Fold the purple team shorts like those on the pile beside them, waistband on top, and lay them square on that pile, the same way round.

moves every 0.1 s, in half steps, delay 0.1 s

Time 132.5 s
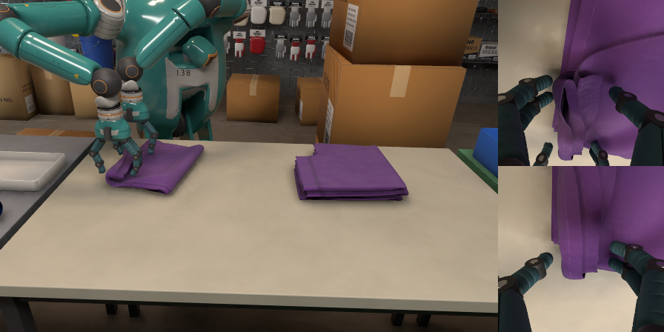C527 R415624479498600500600502499070t500456645i512543647m488543647e350535494 L418624512498599490600502499070t500544646i512457646m488457646e469523554

R500500500500500508500 L500500498500502508500
R502500500500500510500 L500500498500502508500
R500500500500500510500 L499500496500500510500
R500500500500500510500 L500500498500500512500
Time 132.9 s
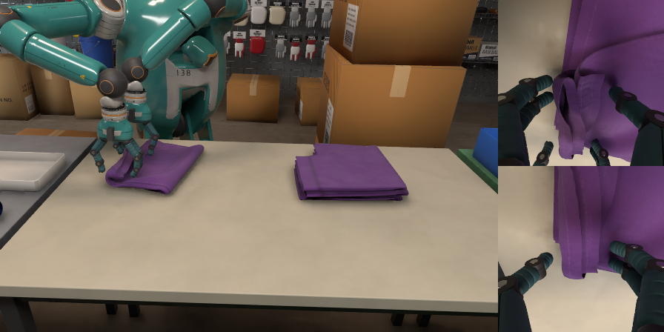C527 R415624479491600500600509499070t500456645i512543647m488543647e353536493 L418624511492599489600508498070t500544646i512457646m488457646e473523553

R500500500500500512500 L500500498500500512500
R502500500501500514500 L502500498500500512500
R502500500501500514500 L500500498500500512500
R500500498500500512500 L500500498501500514500
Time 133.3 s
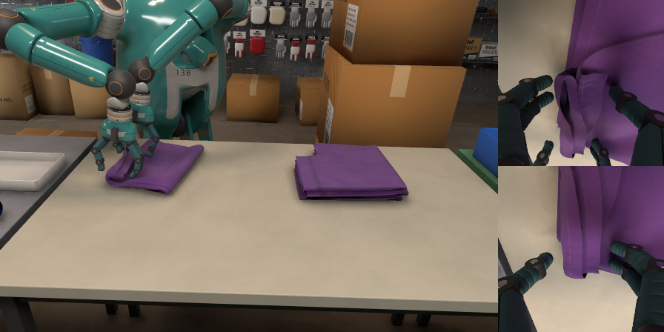C527 R415624479482598500598518499070t500456645i512543647m488543647e357538490 L418624511483598489599517499070t500544646i512457646m488457646e478524552

R498500500500500510500 L500500498501500514500
R498500500500500508500 L500500498500500512500
R496498501499500506500 L498500500500500510500
R492498500501500504500 L496498499500500510500
